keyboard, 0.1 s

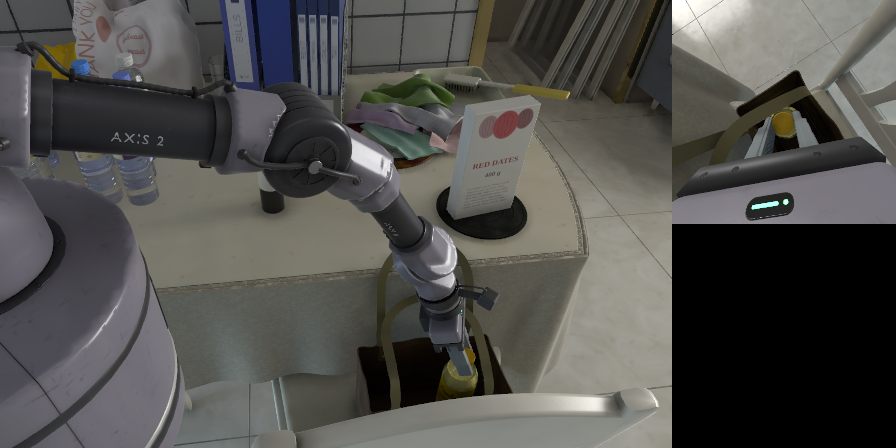R 232 792 531, 37 93 -8, -21 0 -98, 32. Camera 1450, 0 66 75, 100 0 0

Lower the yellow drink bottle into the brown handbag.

> z22
